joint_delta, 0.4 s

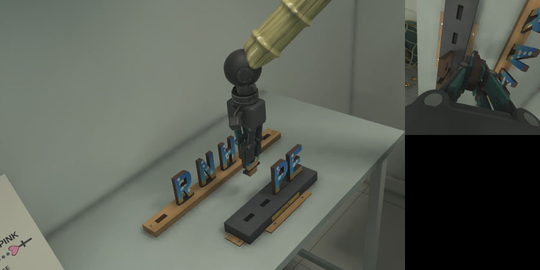R joints 149 -2 13 102 -8 -48 136, 734 -92 1008, 0 -1 -100, 87 -49 0, 11. Torso joints 561. Camera 532 886 1704, 26 -80 -54, -96 -24 -12

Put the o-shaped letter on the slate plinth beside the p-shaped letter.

R517464537533524524537489
